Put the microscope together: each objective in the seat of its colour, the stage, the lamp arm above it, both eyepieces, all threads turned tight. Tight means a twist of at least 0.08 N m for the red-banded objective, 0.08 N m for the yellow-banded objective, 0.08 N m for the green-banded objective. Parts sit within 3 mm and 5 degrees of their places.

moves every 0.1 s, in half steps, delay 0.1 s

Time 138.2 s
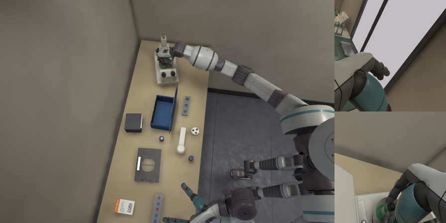C568 R490852494501600500417501555009t520536653i525575655m509556587e617808440 L506734249423547543548499588119t521514652i530370654m506370654e572795175

Rt503498499i499503500
Rt502496500i499505500
Rt499497500i501503500
Rt491499500i507501500
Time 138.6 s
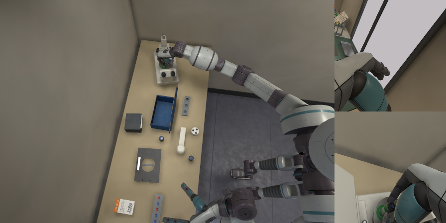C568 R490852494501600500417501555014t523533653i524579655m509556587e617808440 L506734249423546543548498588119t521514652i530370654m506370654e572795175

Rt485504500i514496500
Rt483509500i515492500
Rt490510499i510491499
Rt499510499i502491498
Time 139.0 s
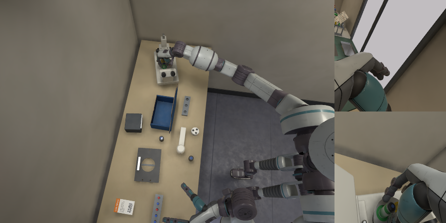C568 R490852494501600500417501555004t505540653i540572655m509556587e617808440 L506734249423546543548498588119t521514652i530370654m506370654e572795175

Rt506510499i495490497
Rt509510499i493490497
Rt509506500i495494499
Rt510505500
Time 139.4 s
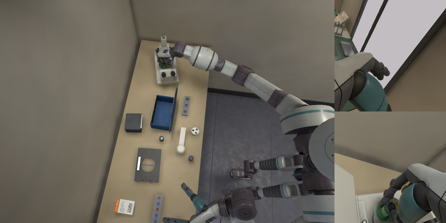C568 R490851494501600500417501555000t507544653i537568654m509556587e617808440 L506734249423546543548498588119t521514652i530370654m506370654e572795175

Rt511505499i496495497
Rt511506498i494495497
Rt512506498i493495497
Rt513507498i493494497
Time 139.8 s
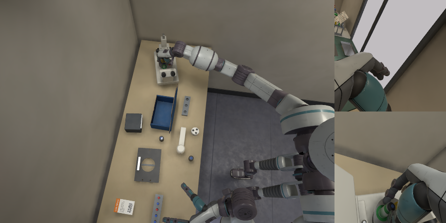C568 R490851494501600500417501555005t512539653i532572655m509556587e617808440 L506734249423547543548498588119t521514652i530370654m506370654e572795175

Rt513509497i494492497
Rt511510497i495491497
Rt509511497
Rt504499500i498502500
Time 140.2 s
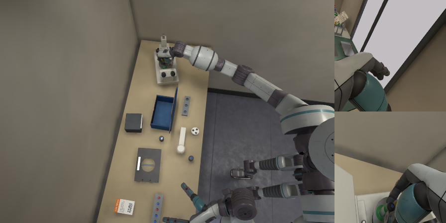C568 R490852494501600500417500555009t521536653i524575655m509556587e617808440 L506734249423547543548499588119t521514652i530370654m506370654e572795175

Rt502496500i499505500
hold
Rt495498500i505502500
Rt487502500i511498500
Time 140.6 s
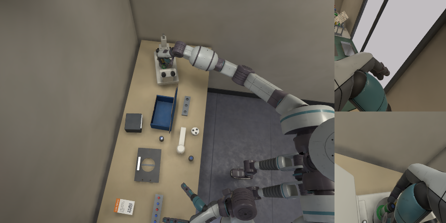C568 R490852494501600500417501555015t522533653i524579655m509556587e617808440 L506734249423546543548498588119t521514652i530370654m506370654e572795175

Rt483507500i516493500
Rt486509499i513492499
Rt495509499i505491499
Rt504510499i497491498
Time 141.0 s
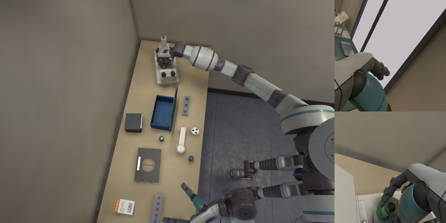C568 R490852494501600500417501555002t504541653i541571654m509556587e617808440 L506734249423546543548498588119t521514652i530370654m506370654e572795175

Rt509511499i494489497
Rt510507500i495493498
Rt509506500
Rt510505499i495495498
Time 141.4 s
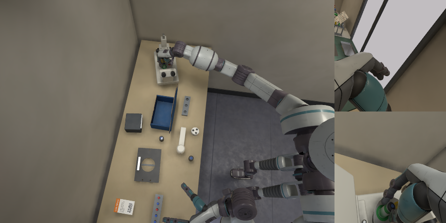C568 R490851494501600500417501555000t508543653i538568654m509556587e617808440 L506734249423546543548498588119t521514652i530370654m506370654e572795175

Rt511506498i494495497
Rt512506498i493495497
Rt513507498i493494497
Rt512508497i493493497
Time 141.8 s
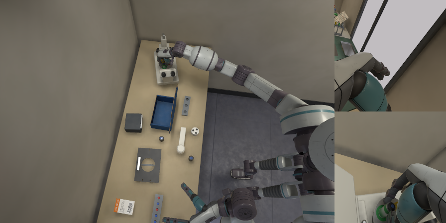C568 R490852494501600500417501555006t514538653i531573655m509556587e617808440 L506734249423547543548498588119t521514652i530370654m506370654e572795175

Rt512510497i495492497
Rt510511497i497491497
Rt505500500i498501500
Rt503497500i499504500
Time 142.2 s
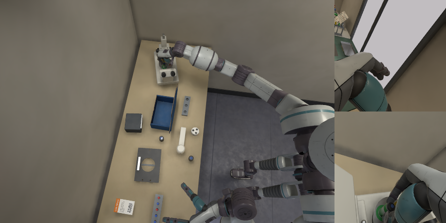C568 R490852494501600500417501555009t522536653i524576655m509556587e617808440 L506734249423546543548499588119t521514652i530370654m506370654e572795175

Rt502496500i499505500
Rt497497500i502503500
Rt490500500i509500500
Rt484505500i514495500
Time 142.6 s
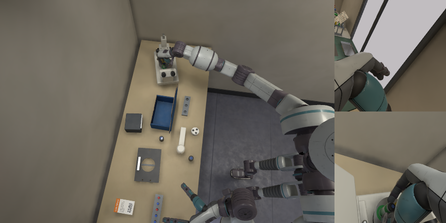C568 R489852494501600500417501555015t519532653i527580655m509556587e617808440 L506734249423546543548498588119t521514652i530370654m506370654e572795175

Rt484509500i514491500
Rt491510499i508491499
Rt500510499i500491498
Rt508510499i495490498
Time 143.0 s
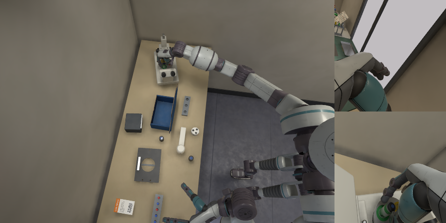C568 R490852494501600500417501555000t505543653i540569654m509556587e617808440 L506734249423546543548498588119t521514652i530370654m506370654e572795175

Rt509510499i494490498
Rt510506500i496494499
Ri495494497
Rt511505499i495495497
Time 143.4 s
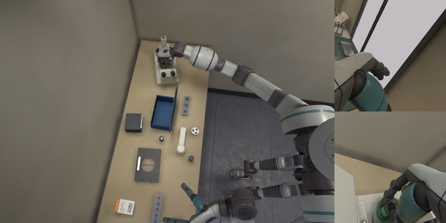C568 R490851494501600500417501555000t507543653i537568655m509556587e617808440 L506734249423546543548498588119t521514652i530370654m506370654e572795175

Rt512506498i494495497
Rt513506498i493494497
Rt512507497i493494497
Rt512508497i494492497
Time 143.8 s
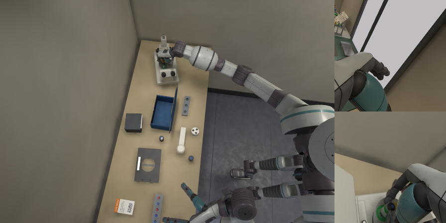C568 R490852494501600500417501555006t515538653i529573655m509556587e617808440 L506734249423547543548498588119t521514652i530370654m506370654e572795175

Rt510510497
Rt509511497
Rt504499500i499502500
Rt503496500i499505500
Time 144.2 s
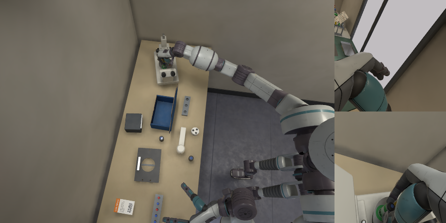C568 R490852494501600500417500555010t522536653i524576655m509556587e617808440 L506734249423546543548499588119t521514652i530370654m506370654e572795175

Rt500496499
Rt493498499i506502499
Rt485503500i512497500
Rt483508500i516493500
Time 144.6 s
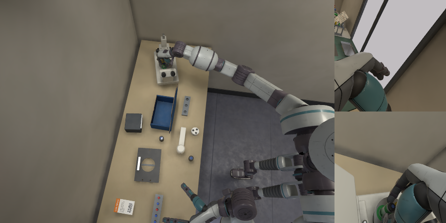C568 R490852494501600500417501555014t516533653i530579655m509556587e617808440 L506734249423546543548498588119t521514652i530370654m506370654e572795175

Rt488510500i511491500
Rt497509500i503491499
Rt505510500i496490498
Rt509510499i494489497
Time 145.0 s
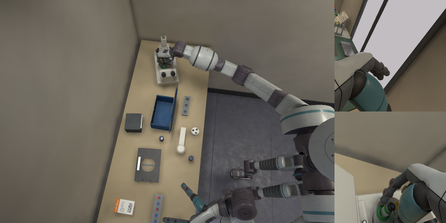C568 R490852494501600500417501555000t506543653i539568654m509556587e617808440 L506734249423546543548498588119t521514652i530370654m506370654e572795175

Rt510506500i495493498
Rt509506499i495494498
Rt510505499i495495497
Rt511506498i494495497
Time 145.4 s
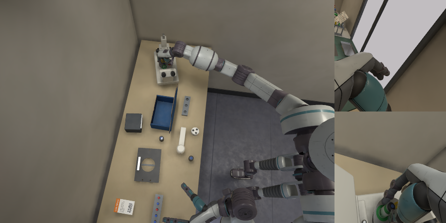C568 R490851494501600500417501555001t508542653i536569655m509556587e617808440 L506734249423546543548498588119t521514652i530370654m506370654e572795175

Rt512507498i493495497
Rt512507498i493494497
Rt512508497i494493497
Rt511510497i496491497
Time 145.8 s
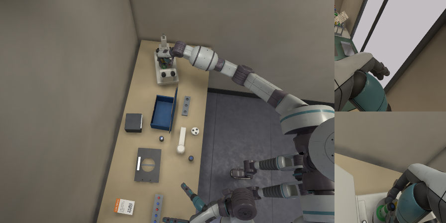C568 R490852494501600500417501555007t517537653i527574655m509556587e617808440 L506734249423547543548498588119t521514652i530370654m506370654e572795175

Rt510511497
Rt504500500i498501500
Rt503497499i499504499
Rt501496499i499505499
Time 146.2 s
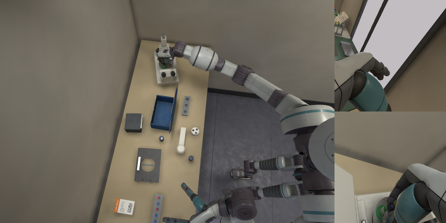C568 R490852494501600500417501555011t523535653i524577655m509556587e617808440 L506734249423546543548499588119t521514652i530370654m506370654e572795175

Rt496497500i503503500
Rt488501500i510499500
Rt483506500i515494500
Rt485509500i514491500
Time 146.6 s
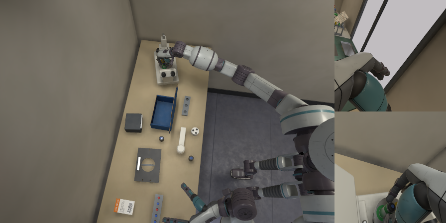C568 R490852494501600500417501555010t509536653i537576655m509556587e617808440 L506734249423546543548498588119t521514652i530370654m506370654e572795175

Rt493509500i506491500
Rt503510500i499490499
Rt509511499i494489497
Rt510507500i494492498
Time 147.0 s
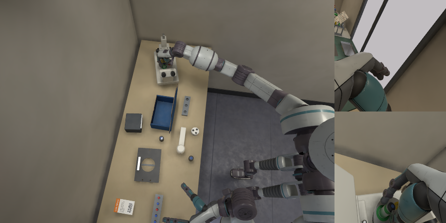C568 R490852494501600500417501555000t506544653i539567654m509556587e617808440 L506734249423546543548498588119t521514652i530370654m506370654e572795175

Rt509506499i495494498
Rt510505499i495495497
Rt511506499i495495497
Rt512506498i494495497
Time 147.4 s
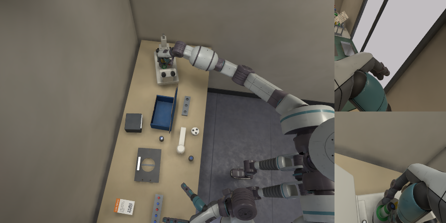C568 R490852494501600500417501555001t511541653i535570655m509556587e617808440 L506734249423547543548498588119t521514652i530370654m506370654e572795175

Rt511506497i493494497
Rt512508497i494493497
Rt511509497i494492497
Rt510511497
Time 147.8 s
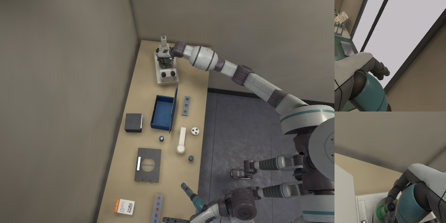C568 R490852494501600500417501555008t518537653i526574655m509556587e617808440 L506734249423547543548499588119t521514652i530370654m506370654e572795175

Rt505500500i497501500
Rt503498500i499503500
Rt502496500i500505500
Rt498497499i501503499
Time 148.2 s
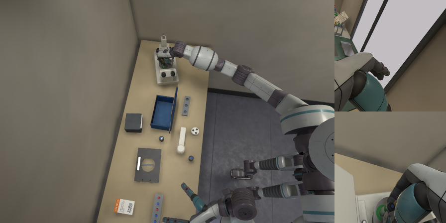C568 R490851494501600500417501555013t523534653i523578655m509556587e617808440 L506734249423546543548498588119t521514652i530370654m506370654e572795175

Rt491499499i507501499
Rt485504500i514496500
Rt484508500i515492500
Rt490510500i510491500
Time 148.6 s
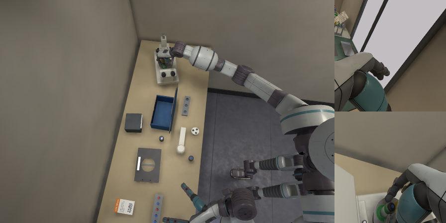C568 R490852494501600500417501555010t508536653i537576655m509556587e617808440 L506734249423546543548498588119t521514652i530370654m506370654e572795175

Rt499510500i502491499
Rt506510499i495490498
Rt509510499i493489497
Rt509506499i495494498
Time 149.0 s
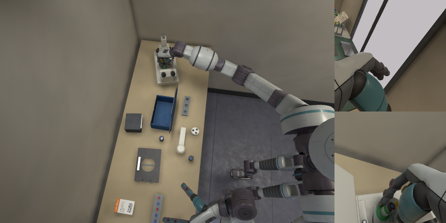C568 R490852494501600500417501555000t507544653i538567654m509556587e617808440 L506734249423546543548498588119t521514652i530370654m506370654e572795175

Rt510505500
Rt511505499i495495497
Rt511506498i494495497
Rt512507498i493495497
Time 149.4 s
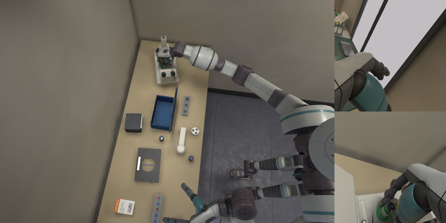C568 R490852494501600500417501555002t511541653i534570655m509556587e617808440 L506734249423546543548498588119t521514652i530370654m506370654e572795175

Rt512507497i493494497
Rt512508497i494493497
Rt511510497i496491497
Rt509511497
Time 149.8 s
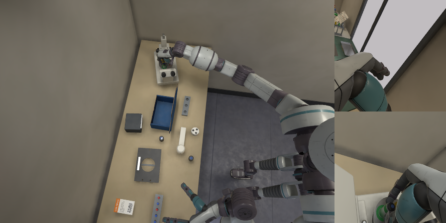C568 R490852494501600500417501555009t520536653i525575655m509556587e617808440 L506734249423547543548499588119t521514652i530370654m506370654e572795175

R501500498t504499500i498502500
Rt502496500i499505500
Rt500496500
Rt495498500i505502500
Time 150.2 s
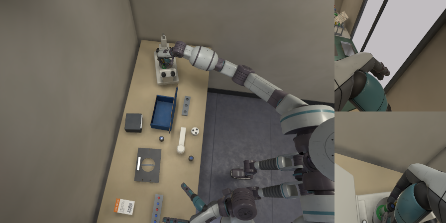C568 R490852494501600500417501555014t523533653i523579655m509556587e617809440 L506734249423546543548498588119t521514652i530370654m506370654e572795175

Rt487502500i511498500
Rt483507500i515493500
Rt486509500i513492500
Rt495510499i505491499
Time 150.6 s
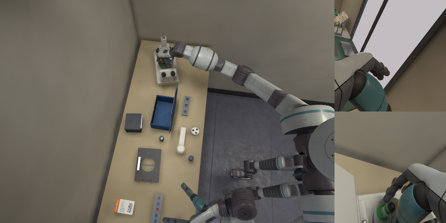C568 R490852494501600500417501555006t506538653i539574655m509556587e617809440 L506734249423546543548498588119t521514652i530370654m506370654e572795175

Rt504510499i497490498
Rt509511499i494489497
Rt510506500i495493498
hold
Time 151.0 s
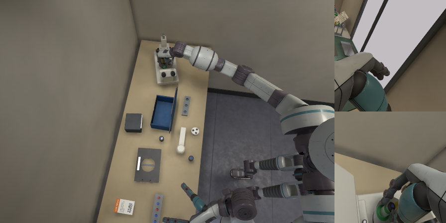C568 R490852494501600500417501555000t507544653i538567654m509556587e617809440 L506734249423546543548498588119t521514652i530370654m506370654e572795175

Rt510505499i495495498
Rt511505498i494495497
Rt512506498i493495497
Rt512506498i493494497
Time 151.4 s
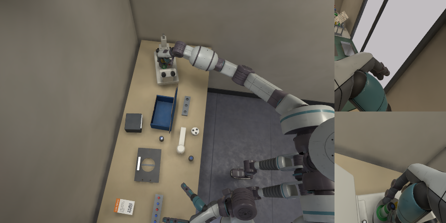C568 R490852494501600500417501555003t512540653i533571655m509556587e617809440 L506734249423547543548498588119t521514652i530370654m506370654e572795175

Rt512508498i494493497
Rt511509497i494492497
Rt510510497i497491497
Rt505500500i498501500
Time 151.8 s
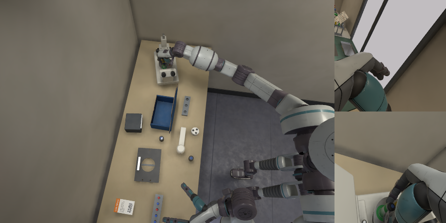C568 R490852494501600500417501555009t521536653i524575655m509556587e617809440 L506734249423547543548499588119t521514652i530370654m506370654e572795175

Rt503497500i500503500
Rt501496500i499504500
Rt497497499i502503499
Rt490500499i509500499
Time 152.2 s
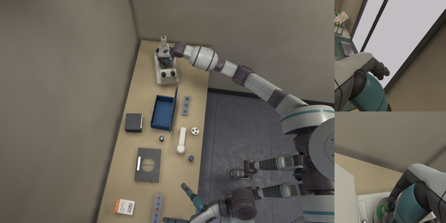C568 R490852494501600500417501555014t522533653i524579655m509556587e617809440 L506734249423546543548498588119t521514652i530370654m506370654e572795175

Rt484505500i514495500
Rt484509500i514492500
Rt491509500i508491500
Rt501510500i500491499
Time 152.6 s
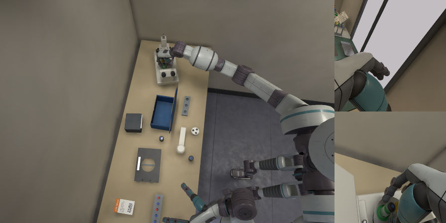C568 R490852494501600500417501555003t504540653i540572655m509556587e617809440 L506734249423546543548498588119t521514652i530370654m506370654e572795175

Rt508510499i495490498
Rt509510499i494490497
Rt509506499i495494498
Rt510505499
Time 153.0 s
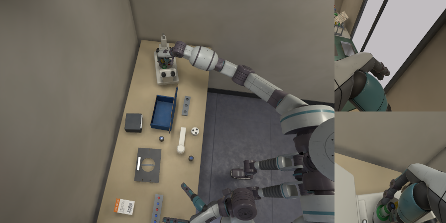C568 R490852494501600500417501555000t507544653i537568655m509556587e617809440 L506734249423546543548498588119t521514652i530370654m506370654e572795175

Rt511505499i495495497
Rt512506498i494495497
Rt511506498i493495497
Rt512507498i493494497
